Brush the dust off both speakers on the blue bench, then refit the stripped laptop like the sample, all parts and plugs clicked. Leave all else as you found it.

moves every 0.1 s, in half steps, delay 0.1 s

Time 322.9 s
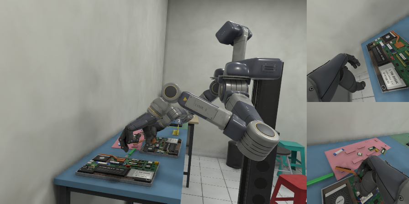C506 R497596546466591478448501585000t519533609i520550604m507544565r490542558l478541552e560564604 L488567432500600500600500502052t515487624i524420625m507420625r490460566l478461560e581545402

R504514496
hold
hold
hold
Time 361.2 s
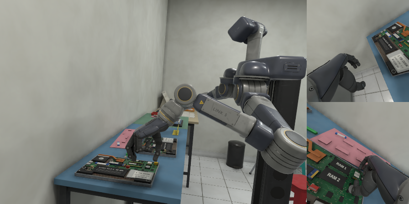C506 R500600584493599489401494512021t516521606i517571609m506544564r490542558l479541552e598534622 L497567412500600500600500502052t515487624i524420625m507420625r490460566l478461560e589545381

R502456499t501501500i500500499m500499505l500500503
R502462499m500499507l500499503
R502478499i499500499m500500506r500500502
R501492502m500500505l500500502
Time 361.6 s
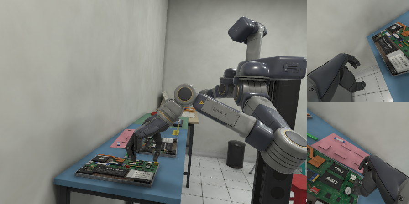C506 R500592584492599489401494512020t516522607i517571608m506543571r490541560l478540555e598528624 L497567412500600500600500502052t515487624i524420625m507420625r490460566l478461560e589545381

Rr500500502l500500502
Rt500501500r500500502
Rl500500502
Rr500500502
R493500508502498499500t500498500i500502500r500500502
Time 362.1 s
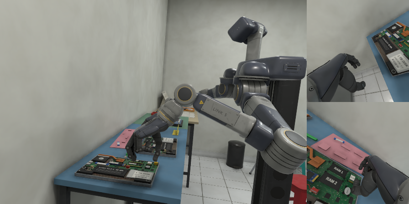C506 R499592584492599489401494512020t516523607i517571608m506543574r490541563l478540557e598528624 L497567412500600500600500502052t515487624i524420625m507420625r490460566l478461560e589545381

R471504531505498497500l501500501
R446506552506498495500r500500502
R428506566508496494500t500499500e435476486
R422506573510496493500l500499501
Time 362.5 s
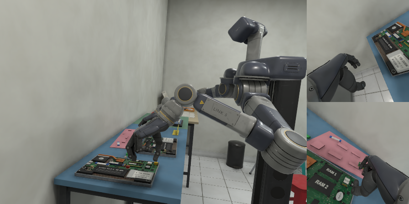C506 R493593591495600492401496511022t516521607i517573608m506543574r490541565l479540559e592525623 L497567412500600500600500502052t515487624i524420625m507420625r490460566l478461560e589545381

R428510570508498494500
R443510556507498496500
R470508533505498497500
R489506514
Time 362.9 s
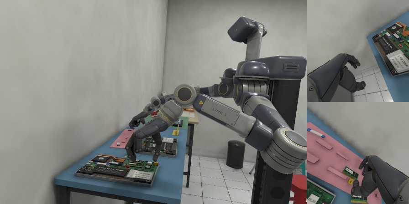C506 R477595605500600498400500508022t516521607i517573608m506543574r490541566l479539560e578525618 L496567412500600500600500502052t515487624i524420625m507420625r490460566l478461560e589545381

hold
R500500500
hold
hold
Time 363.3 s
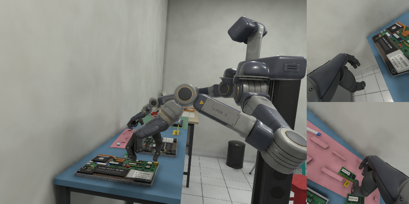C506 R475596607501600499400501508022t516521607i517573608m506543574r490541566l479539560e577526617 L497567412500600500600500502052t515487624i524420625m507420625r490460566l478461560e589545381

R503498501
hold
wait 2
B504494500
B511482500
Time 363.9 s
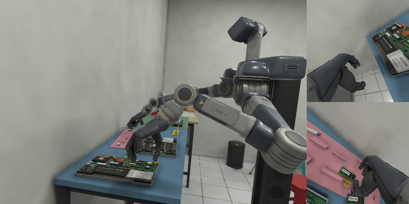C506 R475596607501600499400501508022t516521607i517573608m506543574r490541566l479539560e577526617 L497567412500600500600500502052t515487624i524420625m507420625r490460566l478461560e589545381

B519469500
B524462500
B524463500
B519471500
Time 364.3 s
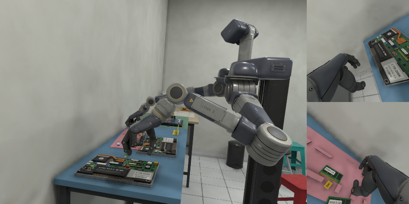C506 R469596623501600499400501508022t516521607i517573608m506543574r490541566l479539560e571526629 L490567427500600500600500502052t515487624i524420625m507420625r490460566l478461560e584544394

B510485500
hold
hold
hold
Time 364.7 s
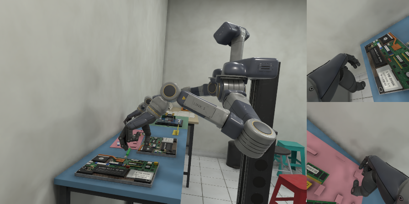C506 R467595628500600499400501508022t516521607i517573608m506543574r490541566l479539560e568525638 L488567432500600500600500502052t515487624i524420625m507420625r490460566l478461560e581545403

hold
hold
hold
hold
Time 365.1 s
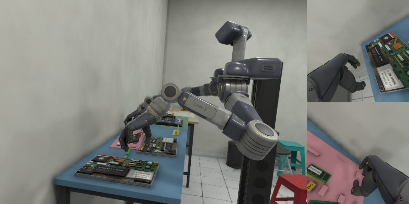C506 R466596628501600499400501508022t516521607i517573608m506543574r490541566l479539560e568526638 L488567433500600500600500502052t515487624i524420625m507420625r490460566l478461560e580545403

hold
hold
R503498496500496500500t500501500i500499500
R509494487500480500500t501505500i501495500
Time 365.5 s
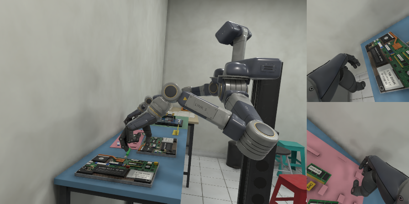C506 R467596628501600499400501507022t516521607i517573608m506543574r490541566l479539560e568526638 L488567433500600500600500502052t515487624i524420625m507420625r490460566l478461560e581544403

R517490476500460500500
R523490466499444503500i500495500
R528494461499436503500t500502500i500496500
R527498460500434500500e498522492
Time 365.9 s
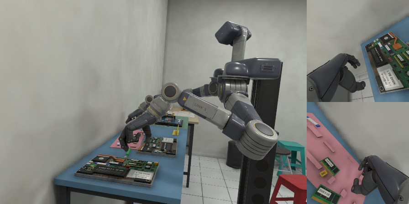C506 R470594622500600499403500475015t517525607i517568608m506543574r490541566l479539560e571529638 L488567433500600500600500502052t515487624i524420625m507420625r490460566l478461560e580545403

R526500458500434500500t500502500e487516488
R524498459501434502500t500499500e481514485
R527498460501434502500t500501499i500497499m500500499r500500499l500500499e476512483
R527498460500434500500t500502500i500499500m500500501r500499500l501500500e468504480
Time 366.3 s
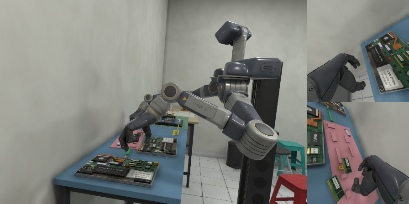C506 R476594612500600500432500427013t517526606i517565607m506543574r490541566l479539560e568534636 L488567433500600500600500502052t515487624i524420625m507420625r490460566l478461560e580544403

R528498461500434500500t500502499i500498499m499500500l500500499e462498479
R524498463500436500500t500501500i500501500m500500501l500500501
R521498467500444500500
R515498477500464500500i500501501
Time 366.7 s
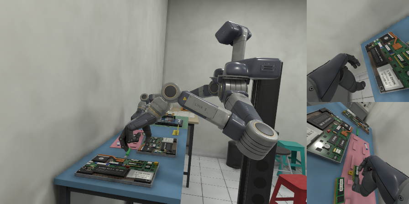C506 R481594605500600499468499405010t517529606i518564607m506543574r490540566l479539560e563534632 L488567433500600500600500502052t515487624i524420625m507420625r490460566l478461560e580544403

R511498490500482500500
R505500497l500500499
R502500499500498500500
hold
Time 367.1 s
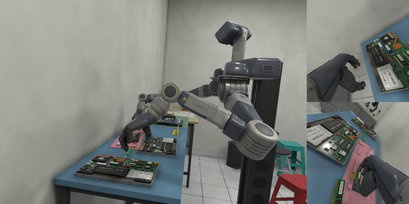C506 R482594603500600499481499402011t517529606i518565608m506543574r490540566l478539560e560534630 L488567433500600500600500502052t515487624i524420625m507420625r490460566l478461560e581544403

R503498501
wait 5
R503500501
hold
hold
hold
R503518501503500501500
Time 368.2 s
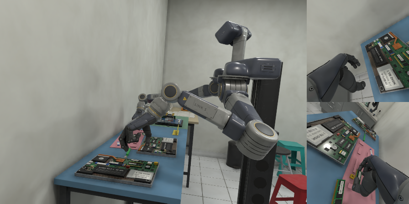C506 R483594603500600499481499402011t517529606i518565608m506543574r490540566l478539559e559534630 L488567433500600500600500502052t515487624i524420625m507420625r490460566l478461560e580544403

R501536502
R500538500501498502500
R502530499
R502518499e496502496
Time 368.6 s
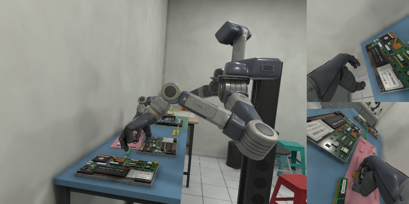C506 R482600603500600501482500402011t517529606i518565608m506543574r490540566l478539559e559537628 L488567433500600500600500502052t515487624i524420625m507420625r490460566l478461560e580544403

R502508499
R503502501
hold
hold
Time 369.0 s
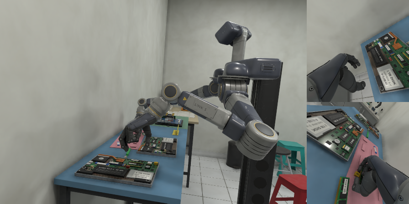C506 R482603603499600501482501402011t517529606i518565608m506543574r490540566l478539559e559537628 L488567433500600500600500502052t515487624i524420625m507420625r490460566l478461560e580545403

Rt500504500i500496500
Rt500505500i500495500
Ri500495500
Ri501495500
Ri501495500
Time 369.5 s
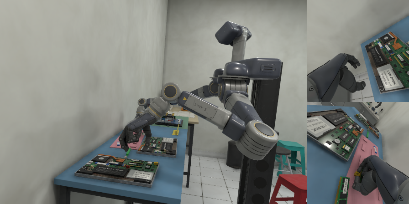C506 R482603603499600501482501402004t517533606i518560608m506543574r490540566l478539559e559537628 L488567433500600500600500502052t515487624i524420625m507420625r490460566l478461560e580545403

Rt501502500i501495500
Rt501499500i500499499
Rt500502498i500497497m500500497r500501498l501501498
R503498501t500502498r500500497
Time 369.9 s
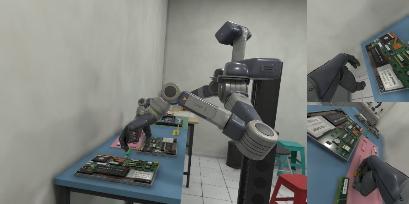C506 R482603603499600501482501402003t518533606i518558608m506543574r490540566l479539559e559537628 L488567433500600500600500502052t515487624i524420625m507420625r490460566l478461560e580545403

R502484499t500504498i500496498m500500497l501500497
R502468499i501495498m500500497r500500497l500500498
R503460501m500500497r500500497l500500498
R503460501m500500497l500500498
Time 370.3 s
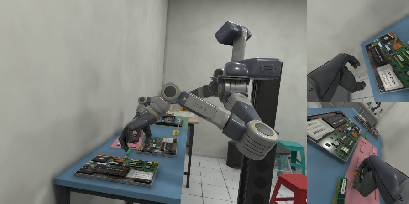C506 R482599603499600501482501402002t518533606i518558608m507543570r491540562l479540556e559536629 L488567433500600500600500502052t515487624i524420625m507420625r490460566l478461560e580545403

R502474499m500500497r500500497l500501498
R502488499
Rm500500497r499501498l500501498
hold
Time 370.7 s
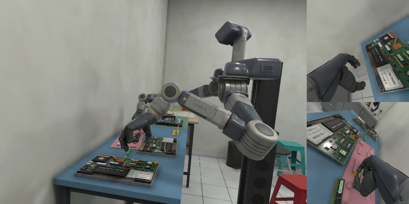C506 R482594603499600501482501402002t518533606i518558608m507543567r491540559l479541554e559534630 L488567433500600500600500502052t515487624i524420625m507420625r490460566l478461560e580545403

hold
R512494496500522500500m500501499r500501499
R521492489500544500500e559504537
R527494486500558500500
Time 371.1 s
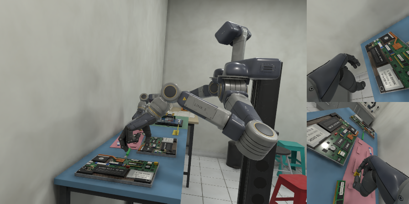C506 R483593602500600501471501404003t518533606i518558608m507544564r490541558l478541553e562534632 L488567433500600500600500502052t515487624i524420625m507420625r490460566l478461560e580545403

R529496486500564500500
R529498483498568501500
R529498481498568501500e558484527
R530498480500568500500e545474522
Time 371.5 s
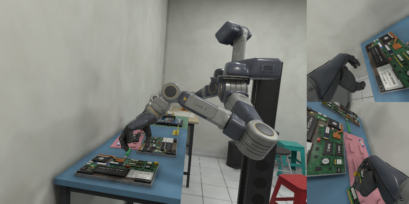C506 R489593599500600501429501429003t518533606i518558608m507544564r490541558l478541553e578535640 L488567433500600500600500502052t515487624i524420625m507420625r490460566l478461560e580545403

R530500480500568500500e537500511
R529500481498566501500e528518502
R527498482497566499500e517530494
R526500485500564500500e507538487
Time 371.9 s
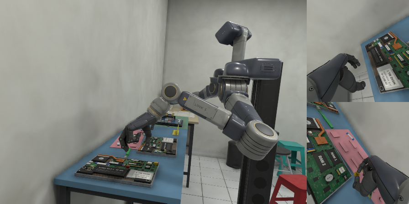C506 R497593594501600500402501478003t518533606i518558608m507544564r490541558l478541553e588536643 L488567433500600500600500502052t515487624i524420625m507420625r490460566l478461560e580544403

R524504486500562500500e497544481
R518512491500546500500e494538483
R509522495500526500500e495530485
R505522497500512500500e497518490
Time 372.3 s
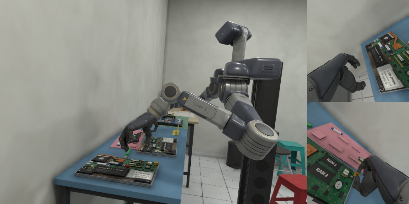C506 R500596592500600500401501512003t518533606i518558608m507544564r490541558l478541553e588545639 L488567433500600500600500502052t515487624i524420625m507420625r490460566l478461560e580545403

R503514501
R503508501
hold
hold
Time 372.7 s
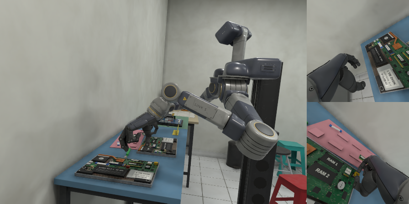C506 R500598592501600500401501514003t518533606i518558608m507544564r490541558l478541553e588546638 L488567433500600500600500502052t515487624i524420625m507420625r490460566l478461560e580545403

hold
R503506501
R503514501
R503512501
R502508499
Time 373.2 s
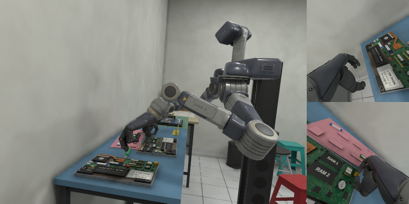C506 R500600592501600500401501514003t518533606i518558608m507544564r490541558l478541553e588547638 L488567433500600500600500502052t515487624i524420625m507420625r490460566l478461560e580545403

hold
hold
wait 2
R502506499501500502500
R502508499
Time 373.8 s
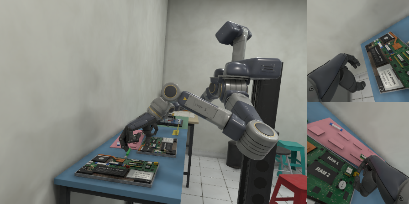C506 R500600592500600500401500514003t518533606i518558608m507544564r490541558l478541553e589547638 L488567433500600500600500502052t515487624i524420625m507420625r490460566l478461560e580545403

R502510499
hold
R502510499
hold
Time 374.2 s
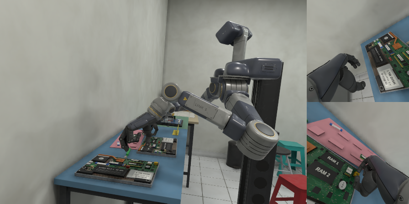C506 R500601592499600500401499514003t517534606i518559608m507544564r490541558l478541553e589548638 L488567433500600500600500502052t515487624i524420625m507420625r490460566l478461560e580544403

hold
R503512501
hold
hold
hold
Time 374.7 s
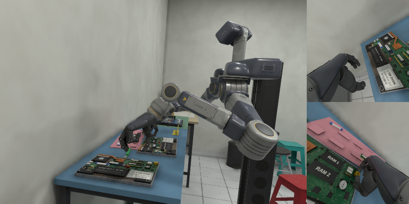C506 R500602592500600500401500514003t517534606i518559608m507544564r490541558l478541553e589548637 L488567433500600500600500502052t515487624i524420625m507420625r490460566l478461560e580545403

hold
R502502499t500501500i501497499
Rt500499500i500499500
Rt500498500i500502500
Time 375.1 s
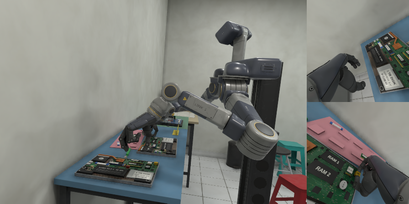C506 R500602592499600500401499514003t517534606i519559608m507544564r490541558l478541553e589548637 L488567433500600500600500502052t515487624i524420625m507420625r490460566l478461560e580544403

Rt500497501i499503500
Rt500497500
Ri500502500
R503490501t500499500i500502500m500500501r500500501l500500501
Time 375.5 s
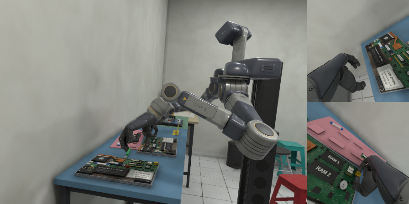C506 R500602592500600500401500514007t517531606i518561608m507544564r490541558l478541553e589548637 L488567433500600500600500502052t515487624i524420625m507420625r490460566l478461560e580545403

R503472501t500501500m500499505r500499504
R503460501m500499507r500499504l500499502
R502460499m500499507l501498503
R502470499m500500505r500500502l501498503e490480507
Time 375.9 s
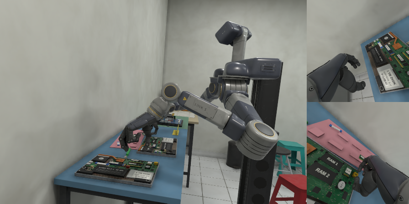C506 R500596592499600500401499514007t517531606i518563608m507543570r490540561l478540554e588546639 L488567433500600500600500502052t515487624i524420625m507420625r490460566l478461560e580545403

R503484501r500500502l501499503
R503494501r500500502l500500502
Rm500500501r500500502l500500502
Rt500500501r500500502
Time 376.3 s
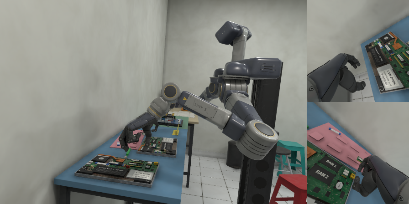C506 R500593592500600500401500514007t517531606i518563608m507543573r490540564l479539558e588544639 L488567433500600500600500502052t515487624i524420625m507420625r490460566l478461560e580544403

Rr500500502l500500502
hold
R480502510500498500500t499492500i499508499
R443506529500496500500t499489501i499510499
R413510546500496500500
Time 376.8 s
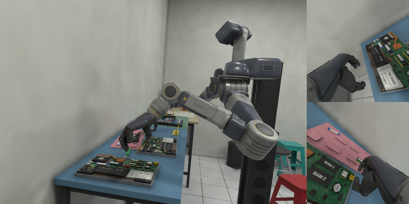C506 R497594593500600500401500513013t517527607i517567608m507543574r490540566l479539560e587543639 L488567433500600500600500502052t515487624i524420625m507420625r490460566l478461560e580544403

R401514552501494502500t499496499i499504500e441480490
R415514545t500499499e450482489
R449510528499498503500
R479506513
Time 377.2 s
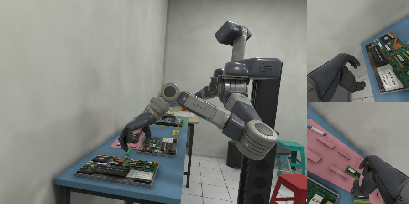C506 R477597603500600501400500510022t516521606i516573607m507543574r490540566l479539560e575540637 L488567433500600500600500502052t515487624i524420625m507420625r490460566l478461560e580545403

R496502504
R501502502501500502500
hold
hold
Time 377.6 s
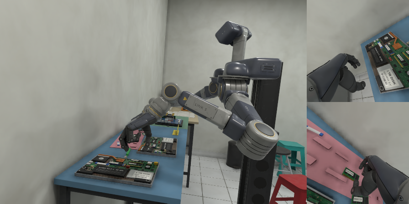C506 R476598604499600500400499509022t517521606i516573607m507543574r490540566l479539560e574540636 L488567433500600500600500502052t515487624i524420625m507420625r490460566l478461560e580544403

hold
hold
R503512496
R501528493501500502500
R501532493
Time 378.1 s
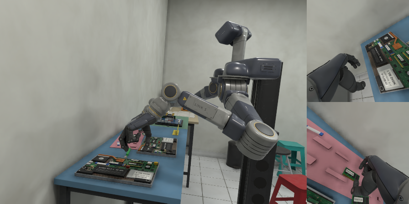C506 R476599604499600501400499509022t517521606i516573607m507543574r490540566l479539560e574541636 L488567433500600500600500502052t515487624i524420625m507420625r490460566l478461560e580544403

R501526497
R503516501
R503508501
hold
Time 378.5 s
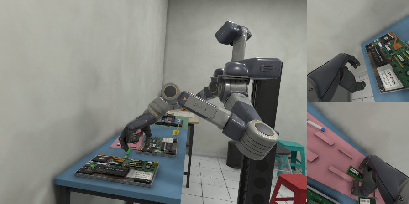C506 R475605603498600501400498509022t517521606i516573607m507543574r490540566l479539560e574544634 L488567433500600500600500502052t515487624i524420625m507420625r490460566l478461560e580544403

hold
Rt500499500
hold
Rt500504500i500496500
R503502501
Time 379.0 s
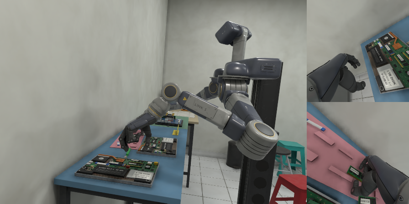C506 R475605603498600501400498509023t517520606i517573607m507543574r490540566l479539560e574544634 L488567433500600500600500502052t515487624i524420625m507420625r490460566l478461560e580545403

Ri500495500
Rt501503500i501495500
Rt501503500
Ri500496500
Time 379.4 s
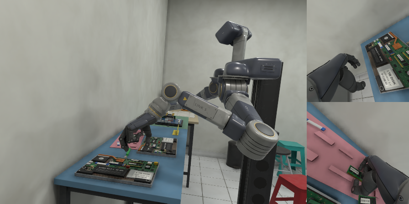C506 R476605603498600501400498509016t517524606i518567607m507543574r490540566l479539560e574544634 L488567433500600500600500502052t515487624i524420625m507420625r490460566l478461560e580545403

Rt500503501i500496501
Ri500500501
Rt500501499i500499499r500500499l500500499
Rt500503498i500497498m500500497r500500497l501500497
R500500500t500503499
R500486500t500504499i501495499m500500497r500500497l501501497
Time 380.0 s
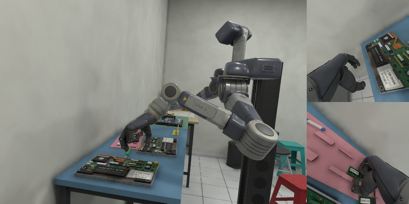C506 R476605603498600501400498509015t517525606i517566607m507543573r490540565l479539559e574544634 L488567433500600500600500502052t515487624i524420625m507420625r490460566l478461560e580545403

R503472501t500503499m500500497r500500497l501500497e497482508
R503460501e496476511
R503460501m500500497r500500497l500500498
R502472499
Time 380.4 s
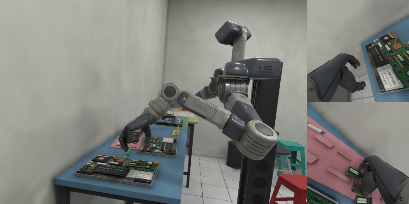C506 R475600603498600501400498509014t517526607i518566608m507543569r490540561l479539555e573541635 L488567433500600500600500502052t515487624i524420625m507420625r490460566l478461560e580545403

R502488499m500500497r500501498l500501499
R503496501
hold
Rm500501498r499501499l500501499
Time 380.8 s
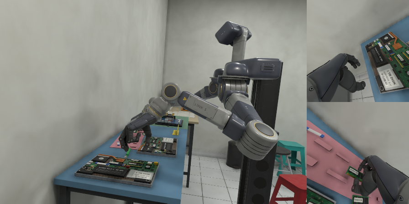C506 R475596603498600501400498509014t517526607i518566608m507543566r490541559l479540553e573540636 L488567433500600500600500502052t515487624i524420625m507420625r490460566l478461560e580545403

hold
R504498496
R522492469498500501500
R543488438494502501500
R558490415491504500500e513520495
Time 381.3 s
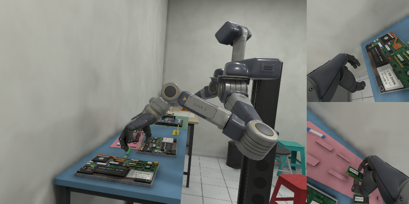C506 R477596600498600500400498509014t517526607i518566608m507544564r490542558l478541553e574540636 L488567433500600500600500502052t515487624i524420625m507420625r490460566l478461560e580545403

R565496402491504500500e508526489
R566500404491506500500e504532485
R560506411491504500500e502534481
R544514435493502499500e500530482
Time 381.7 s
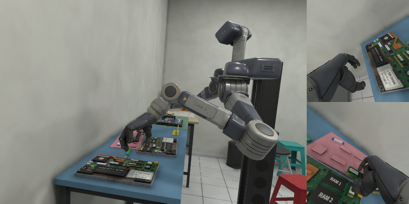C506 R491595580497600494401498513014t517526607i518566608m507544564r490542558l478541553e577546634 L488567433500600500600500502052t515487624i524420625m507420625r490460566l478461560e580545403

R527522464e502522486
R512520485e503514492
R504514496e500506496
hold
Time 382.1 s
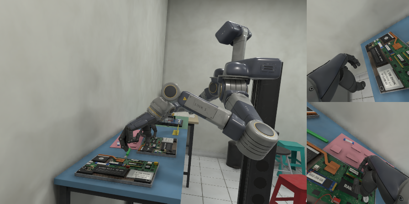C506 R497598570497600491401499514014t517526607i518566608m507544564r490542558l478541553e577552631 L488567433500600500600500502052t515487624i524420625m507420625r490460566l478461560e580544403

hold
hold
R502506504
R502512504499502498500
